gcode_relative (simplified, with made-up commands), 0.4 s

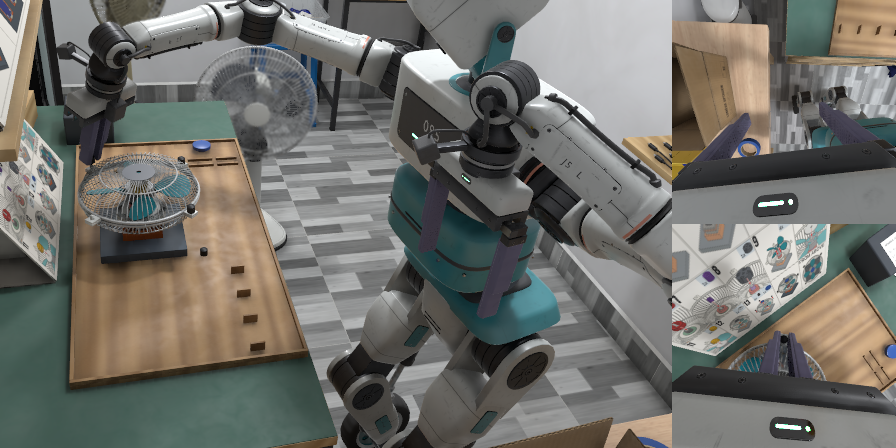R 630 -418 153, 18 -26 -95, -82 -57 0, 14. L 281 279 307, 0 0 -100, 0 -100 0, 128. Base. Camera 788 803 865, -42 -70 -58, -89 45 10

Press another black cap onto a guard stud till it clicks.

T1 G91 G1 X0.2 Y0.1 Z-8.3 A0.0 B0.0 C0.0 S0.0
